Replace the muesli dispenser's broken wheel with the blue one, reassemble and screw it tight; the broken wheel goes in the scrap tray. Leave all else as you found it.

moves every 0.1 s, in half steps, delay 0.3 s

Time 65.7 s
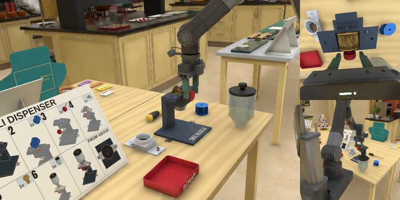C521 R536602515500600500560500580059e587474482

R502500499500500500460
R503500501500500500490
R503500501500500500490
R502500499500500500490
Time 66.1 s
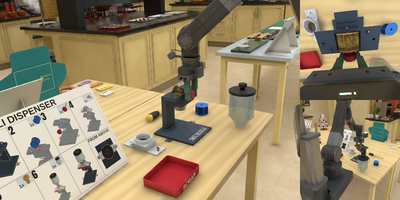C521 R536603515500600500560500580038e587474482

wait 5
R518500488
R536500475
R548500465
R555500460
R557498459
R551500461500498500500
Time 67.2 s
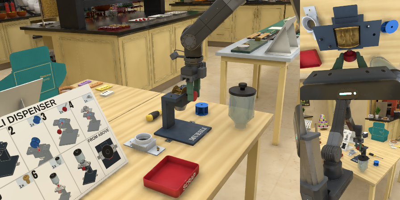C521 R541603512500600500560500580038e591472480

R535514462499488498500
R520532462499476496500
R509556453500456490500
R505574441498440487500
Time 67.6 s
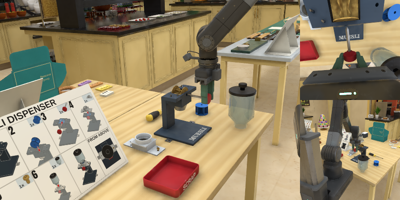C521 R552604503500600501558500581038e595468476

R504586435498434482500
R505588436496436481500
R502586450495448482500
R501578466495462482500
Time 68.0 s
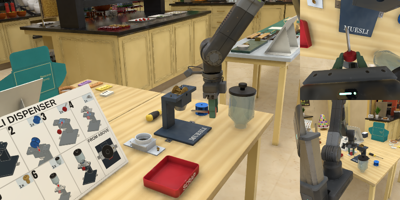C521 R553617492508600501525497597038e580477470

R503558479497476488500
R501536487497488495521
R502516496
R503504501500498500500
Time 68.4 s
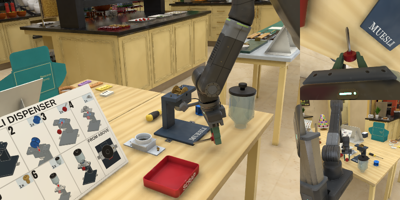C521 R554636482522597504489499599038e564492464

hold
hold
hold
hold
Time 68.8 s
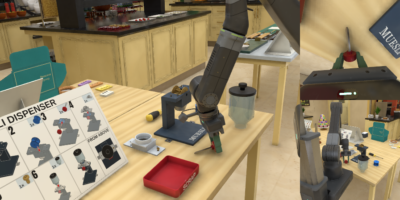C521 R554639481523597504485500599057e562494463

hold
hold
R500476500
R500454500
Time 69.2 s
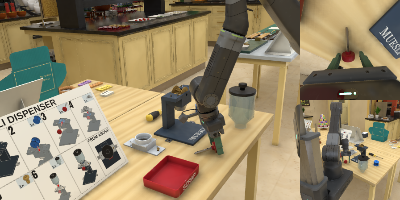C521 R554639481523597504485500599059e562494463

R501446502501506502500
R497446507504516502500
R488440518508540504500
R479432529512564507500
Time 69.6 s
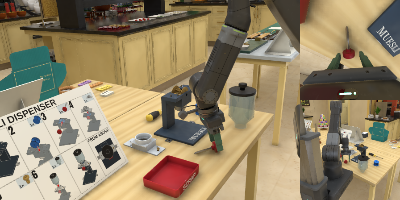C521 R554633481523597504486499599059e568487463

R473422538514578507500
R470414542516584509500
R467412544516586509500
R468412549514586510500
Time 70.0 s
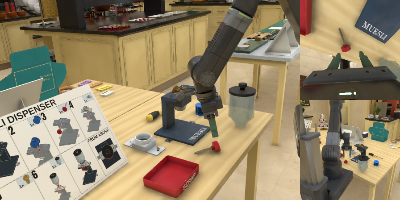C521 R550619485520598503522493597059e579478467

R466414553512586511500
R465418555510586510500
R463426559510586510500
R461438563508588512500
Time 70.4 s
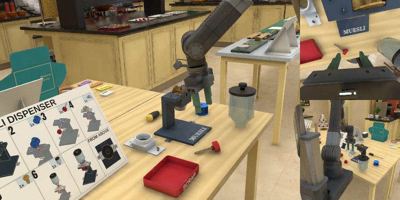C521 R542600496514599502577487562059e591470472

R460462566506592513500
R462484569503592512500
R467508561502582511500
R475528549503568508500
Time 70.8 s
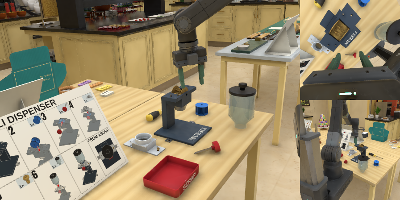C521 R534585509507600501600493500059e594469477

R486542529501544504500
R493544514499524503500
R499542506
R503536501501502502460
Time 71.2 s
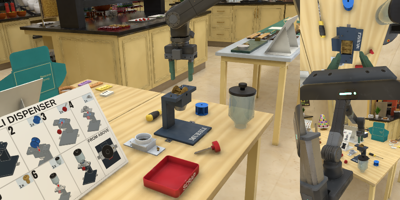C521 R527588521501600500584499446059e588473484

R502520499501500502460
R502504499500500500460
hold
R502498499500500500460
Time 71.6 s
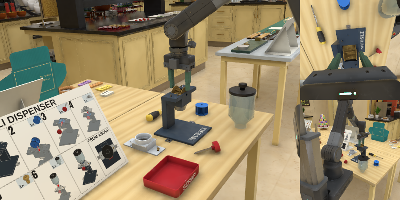C521 R526597522500600500580500440059e584476485

R502498499500500500490
R502498499500500500490
R502498499500500500490
hold
hold
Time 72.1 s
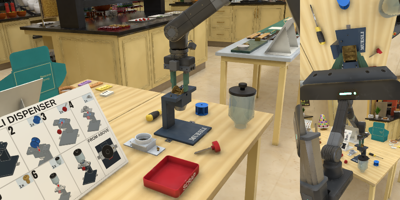C521 R526597522500600500580500440041e584476485

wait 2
R503478501
R503456501
R502440499
R501436494500498500500
R496446476500496500500
R491460451500494500500
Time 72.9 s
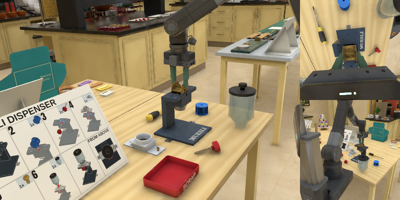C521 R526589522500600500580500440041e589473484

R481470416500486500500
R477478388500480500500
R473498375500478500500
R476524376500474500500
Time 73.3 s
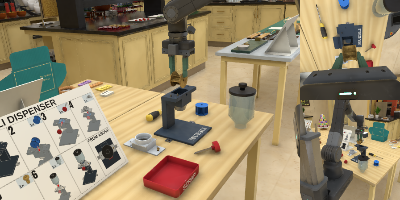C521 R524580512500600500583500445041e593470478

R480554385498474501500
R484574395498474501500
R485586404498476501500
R486592405498478501500
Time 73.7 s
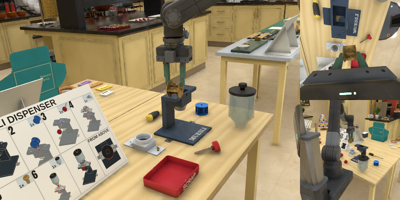C521 R518585485500600501592500461041e590470467

R486590405500480500500
R488586404500482500500
R487572410498484501500
R488558419498486501500
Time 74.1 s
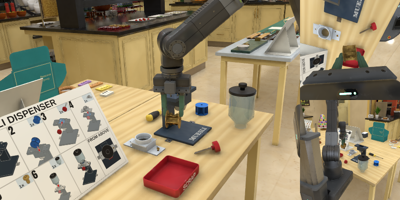C521 R515604464500600501597500478041e579479456

R491538441498490501500
R495522465
R499508484498498501500
hold
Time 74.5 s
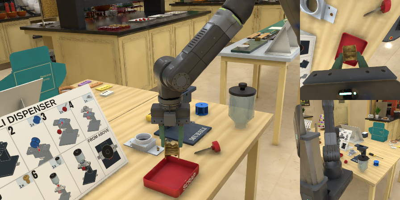C521 R512617447500600501599500488041e571487445

hold
hold
hold
hold
hold
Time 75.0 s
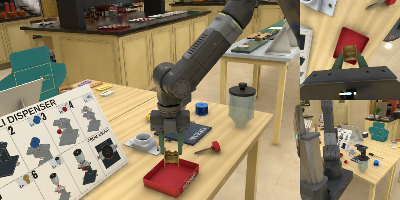C521 R511619444500600500599500489041e570488444

R502498503
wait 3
R503512501
R503526501
R502538499
R504544499
R504536499
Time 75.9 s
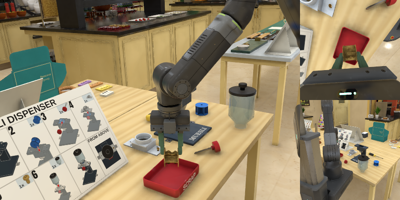C521 R511621445500600500599500489041e569490444

R503524501500500500518
R503510501
R503502501
hold
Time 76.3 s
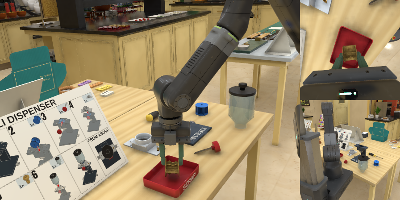C521 R512629444500600500599500489041e564495442

hold
hold
hold
hold
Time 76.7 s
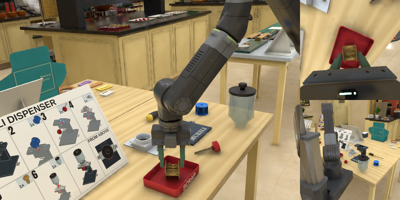C521 R512630444500600500599500489059e564495442

hold
R501480502
R503462505500500500520
R511458517497502502500
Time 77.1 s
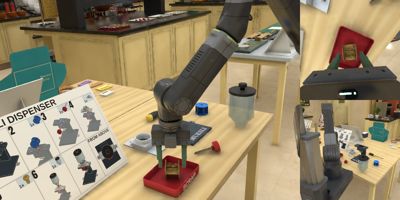C521 R512630444500600500599500489059e564495442

R523462533494502502500
R537460562489504502500
R550452584485508506500
R558442599482508505500
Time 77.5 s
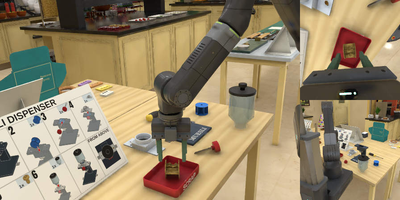C521 R513623447499600499599501488059e569489446

R560438599483508504500
R559438598483506504500
R558438599483506504500
R556438600482506502500
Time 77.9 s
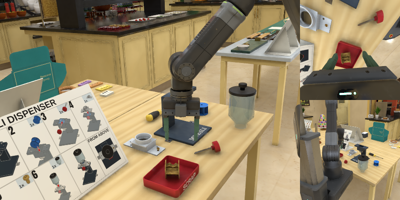C521 R523612465495599487598502483079e581477462

R554438601482504502500
R554442604482504502500
R552448608482504502500
R548456610481504504500
